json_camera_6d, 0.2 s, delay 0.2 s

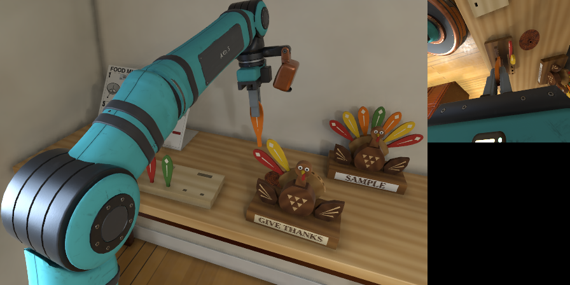R 112 -83 778, 15 90 40, 38 -43 82, 7. Camera 606, 4 -88 -48
{"arm": {"position": [0.112, -0.083, 0.778], "rotation": [-0.913, -0.029, 0.407, 0.379, -0.427, 0.821], "gripper": 0.007}}

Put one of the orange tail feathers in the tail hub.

{"arm": {"position": [0.204, -0.050, 0.808], "rotation": [-0.881, 0.061, 0.470, 0.405, -0.418, 0.813], "gripper": 0.000}}
